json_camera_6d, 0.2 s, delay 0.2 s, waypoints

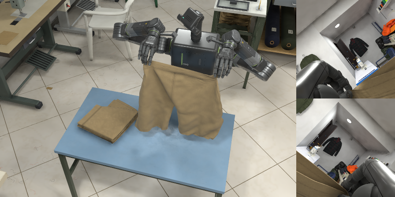R 2 -176 1605, -21 98 6, -15 3 -99, 0, tips 16 39 124, 22 52 126, 3 47 125, -12 47 122, -28 87 110. L 322 -111 1537, -23 97 7, 27 -1 96, 0, tips 18 -49 121, 21 -62 126, 4 -53 124, -12 -51 122, -28 -53 109. Base. Camera 1565, -1 -72 -70
{"right": {"position": [0.002, -0.176, 1.605], "rotation": [0.965, 0.219, -0.141, -0.150, 0.025, -0.988], "gripper": 0.000, "thumb": [0.016, 0.039, 0.124], "index": [0.022, 0.052, 0.126], "middle": [0.003, 0.047, 0.125], "ring": [-0.012, 0.047, 0.122], "little": [-0.028, 0.087, 0.110]}, "left": {"position": [0.322, -0.111, 1.537], "rotation": [-0.935, -0.236, 0.263, 0.273, -0.008, 0.962], "gripper": 0.000, "thumb": [0.018, -0.049, 0.121], "index": [0.021, -0.062, 0.126], "middle": [0.004, -0.053, 0.124], "ring": [-0.012, -0.051, 0.122], "little": [-0.028, -0.053, 0.109]}, "base": [0.000, 0.000, 0.000]}

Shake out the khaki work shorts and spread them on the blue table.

{"right": {"position": [0.001, -0.175, 1.605], "rotation": [0.966, 0.217, -0.140, -0.150, 0.030, -0.988], "gripper": 0.001, "thumb": [0.022, 0.081, 0.097], "index": [0.018, 0.024, 0.111], "middle": [0.006, 0.034, 0.117], "ring": [-0.012, 0.048, 0.122], "little": [-0.028, 0.088, 0.110]}, "left": {"position": [0.323, -0.111, 1.536], "rotation": [-0.935, -0.235, 0.265, 0.274, -0.008, 0.962], "gripper": 0.000, "thumb": [0.021, -0.080, 0.100], "index": [0.020, -0.033, 0.113], "middle": [0.005, -0.045, 0.119], "ring": [-0.012, -0.051, 0.122], "little": [-0.028, -0.053, 0.109]}, "base": [-0.001, 0.000, 0.000]}
